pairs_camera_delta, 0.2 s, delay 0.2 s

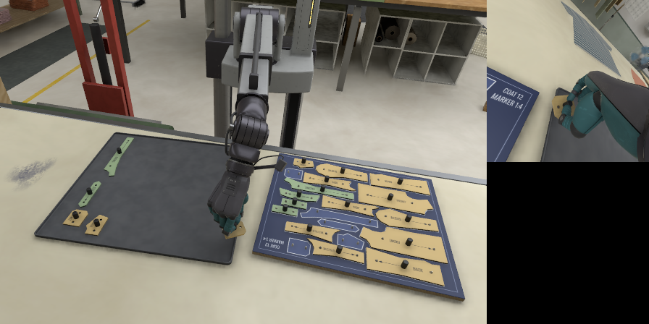R -25 156 814, -4 77 63, -41 57 -72, 0, tips 18 36 104, 19 59 104, 7 33 73, -8 28 67, -17 30 59. Base. Camera 685, 4 -78 -62

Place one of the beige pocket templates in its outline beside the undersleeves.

position x=+97 y=+10 z=-7 rotation rx=-0.9 ry=+16.1 rz=+12.7 grip=+1 thumb thumb_x=+0 thumb_y=+2 thumb_z=-2 index index_x=+0 index_y=-4 index_z=-2 middle middle_x=+0 middle_y=+0 middle_z=+1 ring ring_x=+0 ring_y=+0 ring_z=-2 little little_x=+0 little_y=+0 little_z=+1 | base forward=+0 left=+0 turn_left=+0.0
